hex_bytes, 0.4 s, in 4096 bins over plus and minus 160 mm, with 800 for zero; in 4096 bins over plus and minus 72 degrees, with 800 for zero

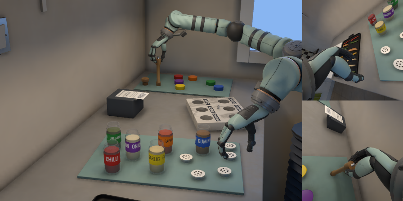R 31 397 1627, 0 100 0, -88 0 -47, 20, tips 13 24 104, 20 57 105, 5 57 104. L 196 393 729, 0 100 0, 93 0 36, 55, tips 12 -5 104, 20 -73 106, 5 -73 105. Base. Camera 530, 0 35 94, 100 1 0

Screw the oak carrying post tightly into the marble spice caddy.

7FB7FE790800800800EF38008008008007E27FC8017ED7F9800800800800800800516800800800800800800800800800800800800
